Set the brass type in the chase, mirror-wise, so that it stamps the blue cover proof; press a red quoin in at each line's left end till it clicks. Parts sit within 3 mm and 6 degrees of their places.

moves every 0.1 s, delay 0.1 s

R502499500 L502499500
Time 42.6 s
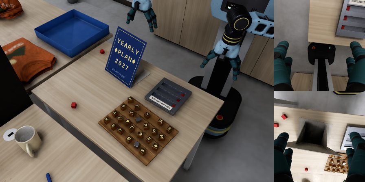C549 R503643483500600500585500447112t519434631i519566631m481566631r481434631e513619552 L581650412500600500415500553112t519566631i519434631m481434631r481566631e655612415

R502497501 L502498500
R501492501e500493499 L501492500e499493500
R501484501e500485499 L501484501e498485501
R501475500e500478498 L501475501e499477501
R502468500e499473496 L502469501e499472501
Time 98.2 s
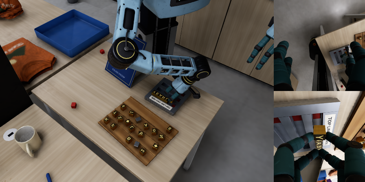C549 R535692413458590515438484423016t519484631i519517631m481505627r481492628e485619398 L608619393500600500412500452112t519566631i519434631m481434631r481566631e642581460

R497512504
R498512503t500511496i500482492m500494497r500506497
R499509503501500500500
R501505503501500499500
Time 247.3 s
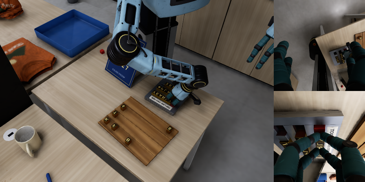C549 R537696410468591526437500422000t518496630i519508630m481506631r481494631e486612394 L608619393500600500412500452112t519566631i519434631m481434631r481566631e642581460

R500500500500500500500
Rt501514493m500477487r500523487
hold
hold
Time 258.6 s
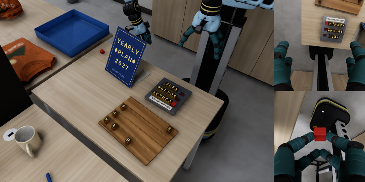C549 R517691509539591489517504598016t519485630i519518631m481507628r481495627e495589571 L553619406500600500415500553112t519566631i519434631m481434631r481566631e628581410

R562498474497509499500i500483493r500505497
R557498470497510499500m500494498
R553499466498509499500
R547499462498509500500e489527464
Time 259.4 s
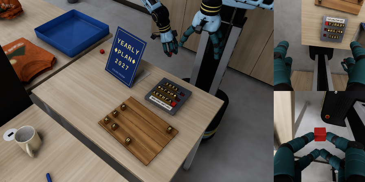C549 R549691484536591477537509593016t519485630i519518631m481507628r481495627e489604551 L553619406500600500415500553112t519566631i519434631m481434631r481566631e628581410

R524498443498509500500
R519498438498509500500
R514499435498509501500
R509499431497510501500e512518445
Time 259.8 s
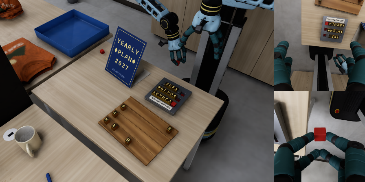C549 R555691465533590472546511588016t519485630i519518631m481507628r481495627e491613534 L553619406500600500415500553112t519566631i519434631m481434631r481566631e628581410

R505499427497510502500
R500499423497510502500
R496499420498509502500
R491500417498509501500
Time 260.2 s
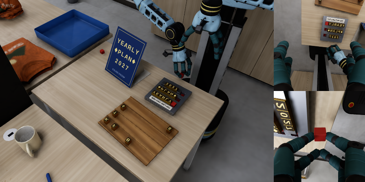C549 R556691440528590467554513583016t519485630i519518631m481507628r481495627e496618516 L553619406500600500415500553112t519566631i519434631m481434631r481566631e628581410

R487500418498509501500e528503448
R487503433498507501500e526501457
R490504452498505501500
R493503473498503501500
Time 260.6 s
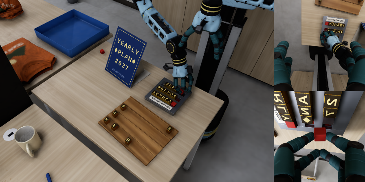C549 R553692416525590464560515578016t519485630i519518631m481507628r481495627e505618501 L553619406500600500415500553112t519566631i519434631m481434631r481566631e628581410

hold
hold
Rt500510497
R500500500
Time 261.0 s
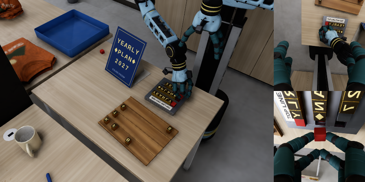C549 R551692413524590463562516577016t519485631i519518631m481507628r481495627e506619499 L553619406500600500415500553112t519566631i519434631m481434631r481566631e628581410

hold
hold
R498505501500501500500t500509497i500483494m500496498r500505498
R497511502i500484494r500504499
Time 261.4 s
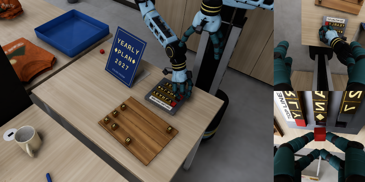C549 R551693413524590462562516577016t519485631i519518631m481507628r481495627e506619499 L554619406500600500415500553112t519566631i519434631m481434631r481566631e628581410

R497512502m500497499
R498510502i500485494r500503499
R498505502t500508497m500498499
R497503503i500486495
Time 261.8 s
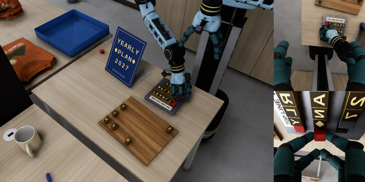C549 R550696413524590462562516577017t519485631i519518631m481508628r481494628e507620499 L553619406500600500415500553112t519566631i519434631m481434631r481566631e628581410

Rm500498499r500502499
R500501502i500487495
R501501502501500500500t500507498
R502501502502500499500
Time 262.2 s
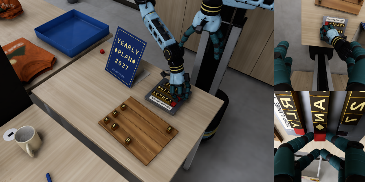C549 R550697414524590462562516577017t519485631i519518631m481508628r481494628e507620500 L553619406500600500415500553112t519566631i519434631m481434631r481566631e628581410

R501502501505500496500
R500503499508501493500
R499504498509500492500
R499504498508500493500
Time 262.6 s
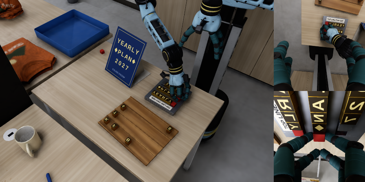C549 R549697413529591469563506577017t519484631i519517630m481508628r481494628e508621498 L553619406500600500415500553112t519566631i519434631m481434631r481566631e628581410

hold
R500504499503500498500
Rt500509497m500497499r500503499
Ri500487496
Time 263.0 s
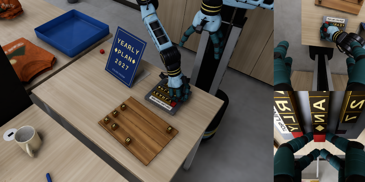C549 R549698413532591473563500577017t519484631i519517630m481508628r481494628e510621496 L554619406500600500415500553112t519566631i519434631m481434631r481566631e628581410

Rt500509497i500486495m500496498r500504498
Rt500509497i500485495
R501501501m500495498
R501497500t500510497r500504498
R502493500i500484495m500495498r500505498
R502488500
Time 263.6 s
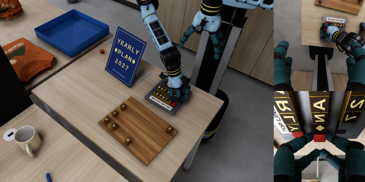C549 R549697413532591474563500577017t519484631i519517630m481507628r481495628e510620496 L553619406500600500415500553112t519566631i519434631m481434631r481566631e628581410

R503487501496500503500i500485494m500496498r500504498
R505488502490500508500t500509497i500486495m500497499r500503499
R506492502487500509500t500508497i500487495m500498499r500502499
R505495502490500507500i500488496m500499499r500501499
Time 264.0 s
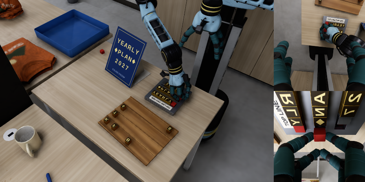C549 R550694413528591468563508577017t519484631i519517631m481508628r481495628e507619498 L554619406500600500415500553112t519566631i519434631m481434631r481566631e628581410

Rt500507497i500489496
Rr500501499
R501499500i500488496
Rt500510497i500486495m500496499r500504499
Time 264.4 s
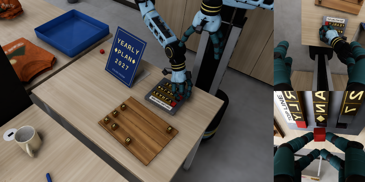C549 R551693413524589462563516576017t519484631i519517631m481508628r481494628e506619499 L553619406500600500415500553112t519566631i519434631m481434631r481566631e628581410

Rt500511496i500483493m500494497r500506497
Rt500512496m500493497r500507497
Rt500511496m500494497r500506497
R501499501i500484494m500495498r500505498
Rt500510496r500504498
Ri500485494m500496498
hold
R500499501
Rt500510497
R500500502
R499505503
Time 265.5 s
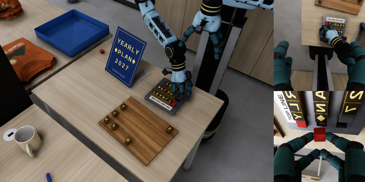C549 R551693413524589462563516576017t519484631i519517631m481508628r481495627e506619499 L553619406500600500415500553112t519566631i519434631m481434631r481566631e628581410

R499510504
R498512503
R499509502t500509497i500486495m500497499r500503499
R498505502r500502499
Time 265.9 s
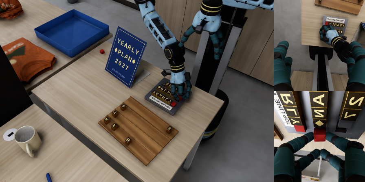C549 R550696414524589462563516576017t519484631i519517631m481508628r481495627e507620500 L553619406500600500415500553112t519566631i519434631m481434631r481566631e628581410

R498502503t500508497i500487495m500498499
R498502503r500502499
Rm500498499
R501501502501500499500
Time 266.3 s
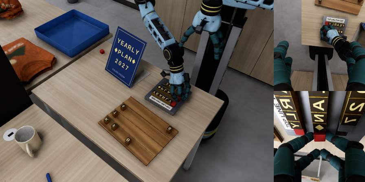C549 R549697414524589462563516576017t519484631i519517631m481508628r481495628e506620500 L553619406500600500415500553112t519566631i519434631m481434631r481566631e628581410

R502501502502500499500
R501502501505500496500
R500502499508500494500
R499502498509500493500
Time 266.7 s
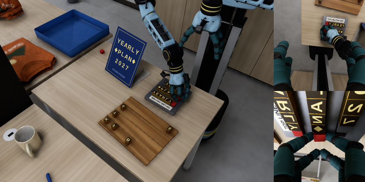C549 R549698414527590466563510577017t519484631i519517631m481508628r481495628e507620499 L553619406500600500415500553112t519566631i519434631m481434631r481566631e628581410

R499502497508500493500t500509497m500497499r500503499
Rt500510496i499487495
R500501499i499486495m500496498
R501501500501500499500i499486495r500504498
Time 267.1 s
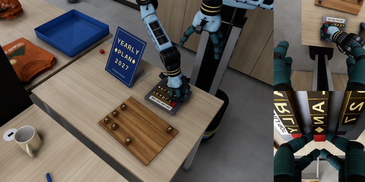C549 R549698413532591473563500577017t519485631i519518631m481508628r481495628e510621497 L553619406500600500415500553112t519566631i519434631m481434631r481566631e628581410

Rt500510497i499484495m500495498
Ri499483494m500494498r500505498
Rt500511496i499483493r500506497
R501500501i499483493
Ri499483493m500494497
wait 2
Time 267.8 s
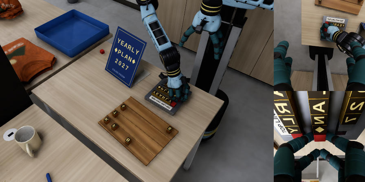C549 R549698413533591473563500577016t519485631i519517631m481507628r481495628e510621497 L553619406500600500415500553112t519566631i519434631m481434631r481566631e628581410

R501499501
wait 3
Rt500507498i500488496m500497498r500503498
R501500501t500502499i500496499m500500499r500500499
Rt500499500i500501500m500502500r500498500
